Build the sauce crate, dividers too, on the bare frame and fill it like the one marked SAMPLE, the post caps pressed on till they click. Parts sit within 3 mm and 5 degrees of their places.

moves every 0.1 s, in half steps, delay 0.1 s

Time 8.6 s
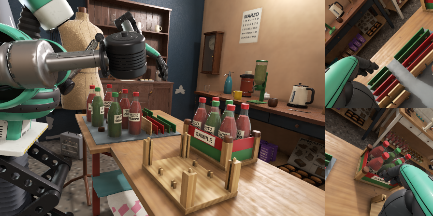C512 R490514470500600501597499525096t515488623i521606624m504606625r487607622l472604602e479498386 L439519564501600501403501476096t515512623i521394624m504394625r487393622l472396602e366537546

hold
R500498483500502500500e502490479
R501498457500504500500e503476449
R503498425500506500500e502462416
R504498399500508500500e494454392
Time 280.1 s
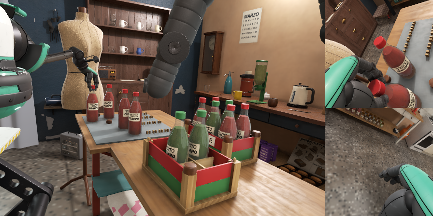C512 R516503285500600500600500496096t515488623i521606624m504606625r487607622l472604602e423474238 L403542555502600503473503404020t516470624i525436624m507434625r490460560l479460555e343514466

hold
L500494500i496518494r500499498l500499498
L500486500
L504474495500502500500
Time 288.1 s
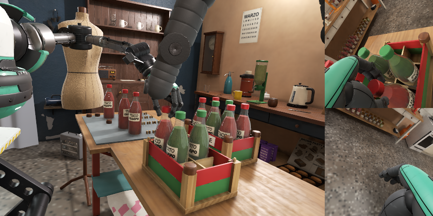C512 R516503285500600500600500496096t515488623i521606624m504606625r487607622l472604602e423474238 L507539422505600499405505532027t515473624i523432625m506430626r490457556l478458551e415480482

Lt500506500i500493500m500496499r500502506l501502506
Li501500500r500501504l501501503
Li500502500m500501500
Lr500500502l500500502
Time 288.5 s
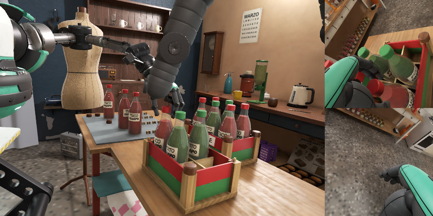C512 R516503285500600500600500496096t515488623i521606624m504606625r487607622l472604602e423474238 L507539422505600499405505532041t515481624i524425625m506425625r490459562l478460556e415480482

Lr500500502
Lr500500502
Lr500500502l500500502
L500488500
L500466500
L499444502r500501501l501501501
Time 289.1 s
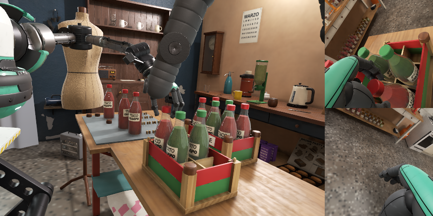C512 R516503285500600500600500496096t515488623i521606624m504606625r487607622l472604602e423474238 L507538422505600499405505532041t515481624i523426625m506425625r490459565l478460559e415479482

L496432505
L492430514500496500500t500502500i500498500m500499500
L485430529500492500500e468482505
L472444552499488502500e451492510
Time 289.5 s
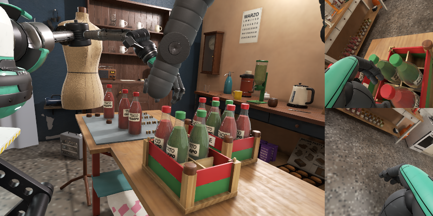C512 R516503285500600500600500496096t515488623i521606624m504606625r487607622l472604602e423474238 L505524424505600499405505530042t515482624i523425625m506425625r490460566l479461560e411476483

L460462573499482502500m500499500e432506515
L451482588500478500500
L447494596502476501500
L445500599502476501500
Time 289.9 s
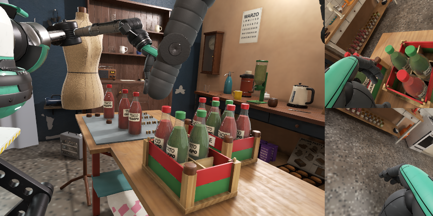C512 R516503285500600500600500496096t515488623i521606624m504606625r487607622l472604602e423474238 L497518440505600499402505518044t514483624i524424625m506424625r490460566l479461560e395480486

L446502600502476501500
L448500599502476501500
L446500598500474503500
L446500598499474502500
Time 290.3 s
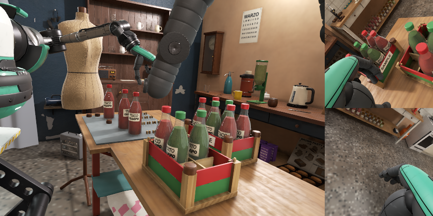C512 R516503285500600500600500496096t515488623i521606624m504606625r487607622l472604602e423474238 L486518460505600500400505500044t514483624i524424625m506424625r490460566l479461560e379489486

L448500599500476500500
L446500600502476501500
L448502599502476501500e454534481
L446502598502476501500e460532483
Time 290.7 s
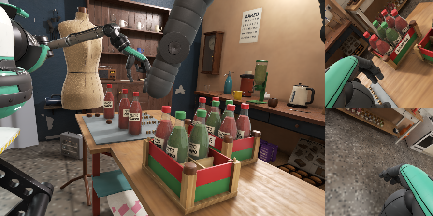C512 R516503285500600500600500496096t515488623i521606624m504606625r487607622l472604602e423474238 L475518481505600500402505483044t514483624i524424625m506423625r490460566l479461560e367496483

L448502599502476501500e467530484
L446504598500474503500
L446502598500474500500
L446502598500476500500
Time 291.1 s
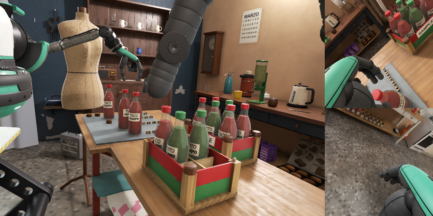C512 R516503285500600500600500496096t515488623i521606624m504606625r487607622l472604602e423474238 L464519501504600501406504466044t514483624i524424625m506423625r490460566l479461560e360501480

L448502599502476501500
L449504597502476501500
L447506596502474501500e494510495
L446506598500474500500e497508498
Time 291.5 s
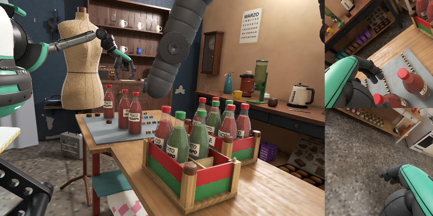C512 R516503285500600500600500496096t515488623i521606624m504606625r487607622l472604602e423474238 L453520521504600501414504450044t514483624i524424625m506423625r490460566l479461560e358503479

L448504599500474500500e498502499
L448504599503476500500e503496502
L449504597503476500500e508492506
L447506596502476501500e512492507
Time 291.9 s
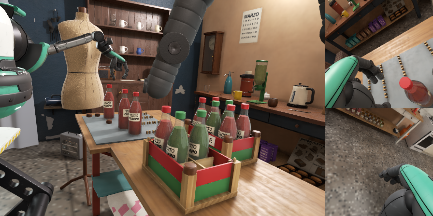C512 R516503285500600500600500496096t515488623i521606624m504606625r487607622l472604602e423474238 L441521544504600501425504434044t514483624i524424625m506423625r490460566l479461560e358502479

L447506596502476501500
L449504597503476500500
L448508599502474501500
L449508597502474501500
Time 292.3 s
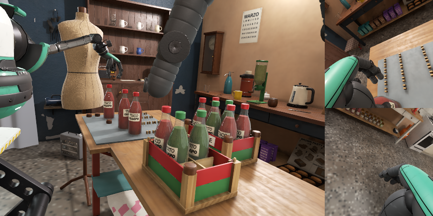C512 R516503285500600500600500496096t515488623i521606624m504606625r487607622l472604602e423474238 L431523561504600502436504423044t514483624i524424625m506423625r490460566l479461560e363499482

L453512593503476500500
L463522573503482500500
L479534542503490500500
L492532517502496501500
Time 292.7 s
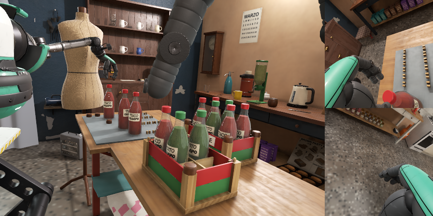C512 R516503285500600500600500496096t515488623i521606624m504606625r487607622l472604602e423474238 L423527578503600502448503415044t514483624i524424625m506423625r490460566l479461560e370494484

L499518504
hold
hold
L500498500
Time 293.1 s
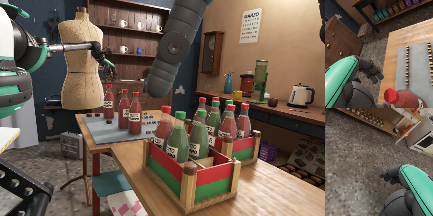C512 R516503285500600500600500496096t515488623i521606624m504606625r487607622l472604602e423474238 L422530579503600502449503414044t514483624i524424625m506423625r490460566l479461560e370494484

L500506497
L500518490
L500530487
L499532492
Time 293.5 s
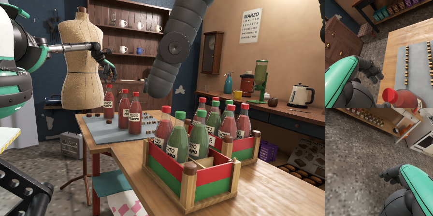C512 R516503285500600500600500496096t515488623i521606624m504606625r487607622l472604602e423474238 L422533578503600503449504414044t514483624i524424625m506423625r490460566l479461560e367496484

L499530494
L498530499
L500528500
L500524500
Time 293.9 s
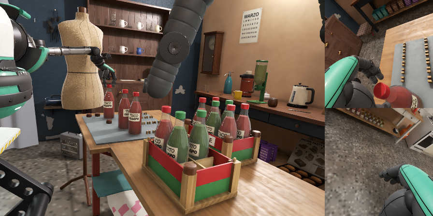C512 R516503285500600500600500496096t515488623i521606624m504606625r487607622l472604602e423474238 L422540577503600502449504414044t514483624i524424625m506423625r490460566l479461560e366497483

L500516500
L500506500
hold
hold
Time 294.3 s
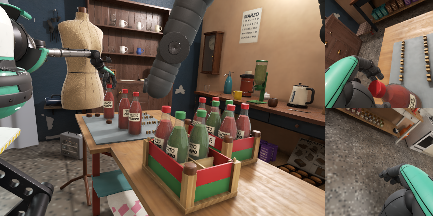C512 R516503285500600500600500496096t515488623i521606624m504606625r487607622l472604602e423474238 L422542577503600503449504414044t514483624i524424625m506423625r490460566l479461560e366497483

Lt501495500i500505500m500506500
Lt501489500i500511500m500511500
Lt500489500i500511500m500512500
Lt500490500i500510500m500507500
Lt500498500i500504500m500500499
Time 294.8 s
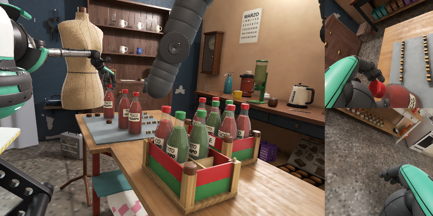C512 R516503285500600500600500496096t515488623i521606624m504606625r487607622l472604602e423474238 L422542577503600503449504414024t515473624i524434625m506434626r490460566l479461560e366497483

Lt501496499m500504498
Lt502480493i498509496m500512495r500500498l500499498
Lt503473490i498513495m499515494r500500497l501500497
Ll501500497
Li498513496m499515494r500500497l501500497
Lr500500497
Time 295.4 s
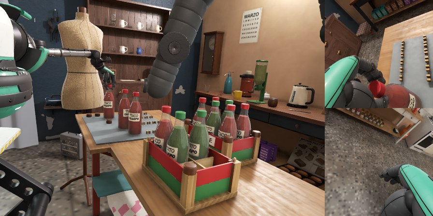C512 R516503285500600500600500496096t515488623i521606624m504606625r487607622l472604602e423474238 L422542577503600502449504414021t516471624i524436625m505435625r490460563l479461557e366497483

Lt502475491l500500498
Lt502473490i498514496m500516494r500500497l500500498
L500496500t503467486i498516494m500518492l500500498
L500488500t502474490i498513496m501515494r500499497l500499498
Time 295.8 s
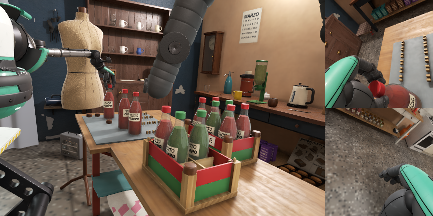C512 R516503285500600500600500496096t515488623i521606624m504606625r487607622l472604602e423474238 L422542577503600502449504414020t515471624i524437625m505435625r490460560l479461554e366497483

L504476498i498512496l500499498
L513460493t502471488i498513495m500516493
L528448487501504498500t503467486i497515494m499518492r500499499l500499499
L543440481501506498500t503465484i497517493m499520491l500499499
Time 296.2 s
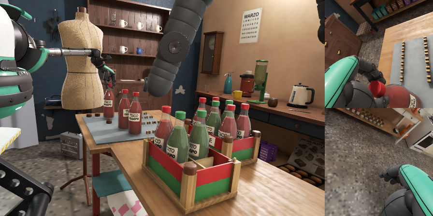C512 R516503286500600500600500496096t515488623i521606624m504606625r487607622l472604602e423474238 L425536577503600502448504415020t515471624i524437625m506435625r490459557l478460552e367496483

L559442473502508501500r499499499
L576448465502510501500i497516494r499499499l500499499
L588456462500514500500
L596464459500514500500t504467485r500499499
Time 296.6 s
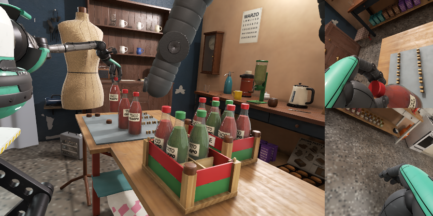C512 R516503285500600500600500496096t515488623i521606624m504606625r487607622l472604602e423474238 L436528571503600503443504418020t515471624i524437625m506435626r490458556l478458551e371493485

L601466455500514500500
L600468454500514500500t503468486i498515494m499519491
L600468454498514499500t503469487m499518492r500499500e551474510
Re497496500 L600468457498514499500e553468506
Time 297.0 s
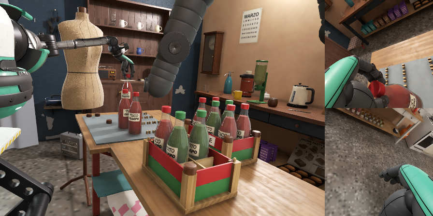C512 R516503285500600500600500496096t515488623i521606624m504606625r487607622l472604602e423474238 L460521561503600502434504425020t515471624i524437625m506435626r490457556l478458551e380489487

L601466455501514498500i497514495e558466505
L599466455501514498500t503470487e558472500
L600468451500516500500e565472498
L598470450500516500500e568474495
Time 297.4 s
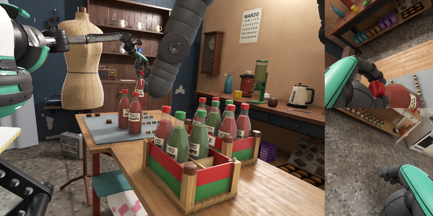C512 R516503285500600500600500496096t515488623i521606624m504606625r487607622l472604602e423474238 L480516552503600502427504432020t515471624i524437625m506435626r490457556l478458551e393483487

L596468446501514498500e563474491
L591470442501514498500e561480490
L586470436501516498500e555480488
L581474426500516500500e551482487
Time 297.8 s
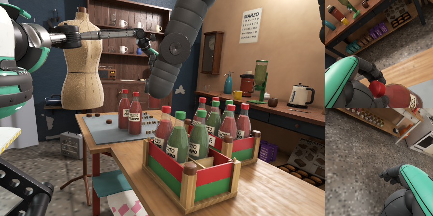C512 R516503285500600500600500496096t515488623i521606624m504606625r487607622l472604602e423474238 L497511542504600502421504439020t515471624i524437625m506435626r490457556l478458551e406478485

L571476419500516500500e538482487
L563478410500516500500e529486489
L553480404500516500500e519488492
L545480398501518498500e509486495
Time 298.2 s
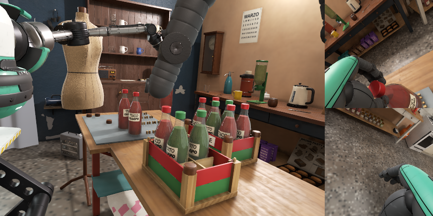C512 R516503285500600500600500496096t515488623i521606624m504606625r487607622l472604602e423474238 L512508525503600502414504449020t515471624i524437625m506435626r490457556l478458551e412476482

L534484395500518497500
L525488390498516499500
L518492390499514502500
L514492389500516500500
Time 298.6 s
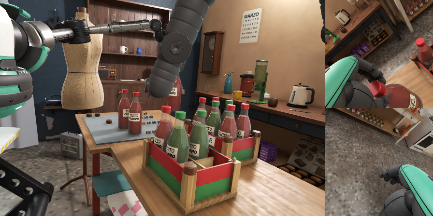C512 R516503285500600500600500496096t515488623i521606624m504606625r487607622l472604602e423474238 L519506504504600501409505459020t515471624i524437625m506435626r490457556l478458551e412474482

L509492388500516500500e500490497
L506492385498514499500e504486495
L506492385498514499500e508486493
L505494387499516502500e515486491
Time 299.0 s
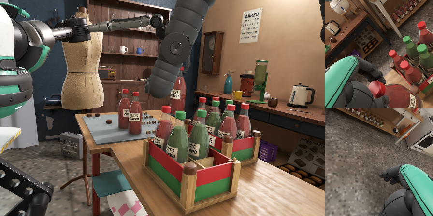C512 R516503285500600500600500496096t515488623i521606624m504606625r487607622l472604602e423474238 L521506481505600501405505469020t515471624i524437625m506435626r490457556l478458551e413472481

L505492387500516500500e519484489
L505494387500514500500e524482486
L504498388500514500500e528484484
L505498390499514502500e532486482
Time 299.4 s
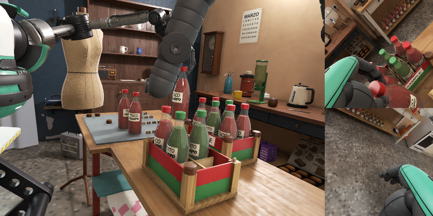C512 R516503285500600500600500496096t515488623i521606624m504606625r487607622l472604602e423474238 L522506457505600501402505479020t516471624i524437625m506435626r490457556l478458551e417469479

L505504400497514500500e532488482
L505512412498512499500e528492484
L503516431500508500500e524494486
L501518450500506500500e519498489
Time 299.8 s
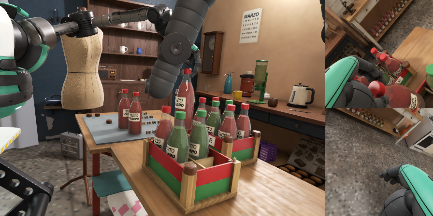C512 R516503285500600500600500496096t515488623i521606624m504606625r487607622l472604602e423474238 L524508438505600501401505488020t516471624i524437625m506435626r490457556l478458551e423467475

L501514470
L498514486500502500500
L498506493
hold
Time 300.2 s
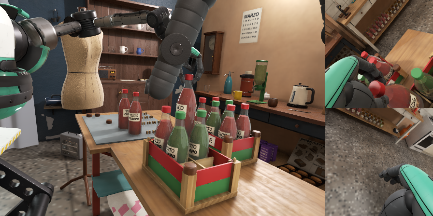C512 R516503285500600500600500496096t515488623i521606624m504606625r487607622l472604602e423474238 L524512432504600501401504490020t516471624i524437625m506435626r490457556l478458551e425468474

hold
hold
hold
L499498502
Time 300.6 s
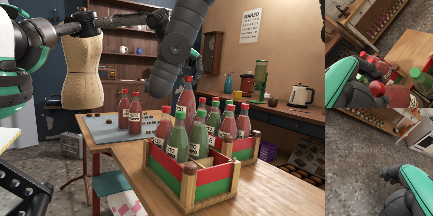C512 R516503285500600500600500496096t515488623i521606624m504606625r487607622l472604602e423474238 L524513432504600501401504490020t516471624i524437625m506435626r490457556l478458551e425468474

L500502500
L500504500
L498504499
L498506499
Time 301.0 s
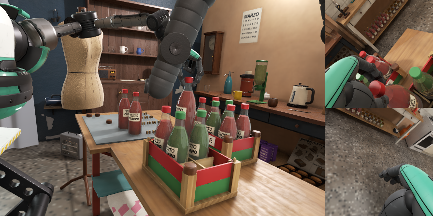C512 R516503285500600500600500496096t515488623i521606624m504606625r487607622l472604602e423474238 L524514432504600501401504490020t516471624i524437625m506435626r490457556l478458551e425468474

L498508499
L500510500t502470488
L500514500
L498516499
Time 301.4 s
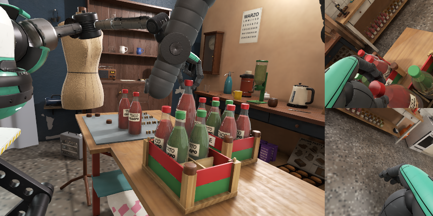C512 R516503285500600500600500496096t515488623i521606624m504606625r487607622l472604602e423474238 L525517432504600501401504490020t515471624i524437625m506435626r490457556l478458551e426470475

L498518499
L497518500
L497516500
hold
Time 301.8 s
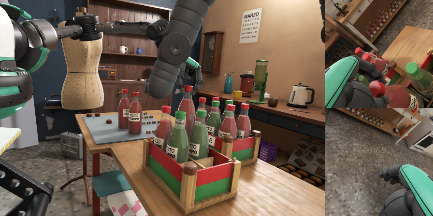C512 R516503285500600500600500496096t515488623i521606624m504606625r487607622l472604602e423474238 L525522432504600501401504490020t515471624i524437625m506435626r490457556l478458551e426472475

L498498499
hold
hold
hold
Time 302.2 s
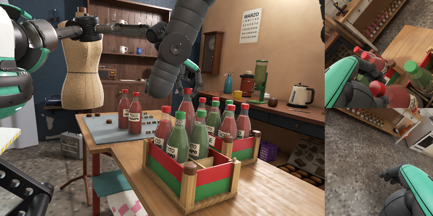C512 R516503285500600500600500496096t515488623i521606624m504606625r487607622l472604602e423474238 L524523432504600501401504490020t515471624i524437625m506435626r490457556l478458551e426472475

L498510499e499502502
L498526499e503502500
L497540498e503512502
L498542499e503512502
